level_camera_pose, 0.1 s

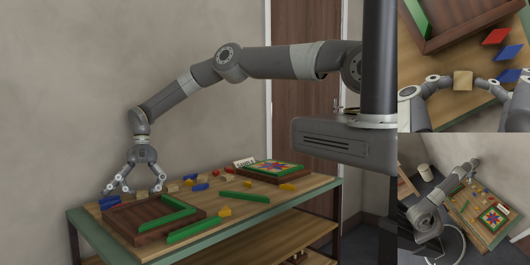R -218 353 1003, -1 96 -28, -99 -5 -16, 45, tips 0 -35 158, 30 124 158, 0 33 160, -30 123 159. Base. Camera 1182, -1 14 99, 100 5 0
R445588501499596472401495484045t500500500i500500500m500500500r500500500 B500500500

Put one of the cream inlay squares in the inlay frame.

R445588501499596472401495484033t500507500i500501499m500495500r500502498
